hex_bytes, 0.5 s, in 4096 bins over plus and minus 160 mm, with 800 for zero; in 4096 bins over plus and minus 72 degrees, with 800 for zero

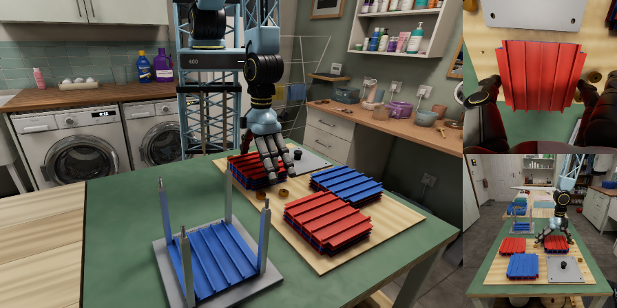R 87 357 676, 1 100 -1, 46 -1 -89, 149, tips 0 -87 176, 30 124 157, 0 85 178, -30 122 160. Base. Camera 413, 0 44 90, 100 -1 0

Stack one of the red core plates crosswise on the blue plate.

8018037C780080080024E8008A283580079085C8006FD840800776874800800800
